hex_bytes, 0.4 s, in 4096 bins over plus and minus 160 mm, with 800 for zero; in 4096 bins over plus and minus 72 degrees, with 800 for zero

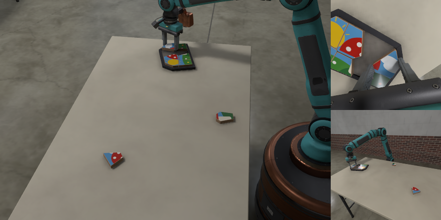R 11 959 1677, 0 100 0, -76 0 65, 58. Camera 1777, -1 63 78, 100 1 0

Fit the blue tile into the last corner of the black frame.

7F7815840800800800903
